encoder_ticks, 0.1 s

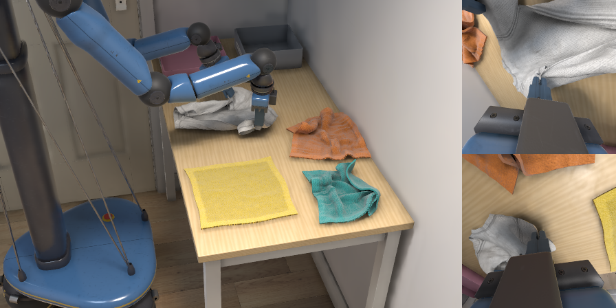R joints -4 29 75 8 -103 26, 605 -148 62, 1 14 -99, -34 -93 -13, 4. L joints -22 9 101 1 -85 -103, 545 28 66, 39 -17 -90, -73 53 -42, 4. Torso joints 659. Base. Camera 200 -1659 1093, 16 79 -60, 98 -21 0
2003,2376,2902,2141,877,2341,4,1802,2153,3200,2058,1081,873,4,659,0,0,2048

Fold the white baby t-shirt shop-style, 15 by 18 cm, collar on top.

2003,2376,2902,2141,878,2341,6,1790,2129,3215,2044,1151,940,5,659,0,0,2048
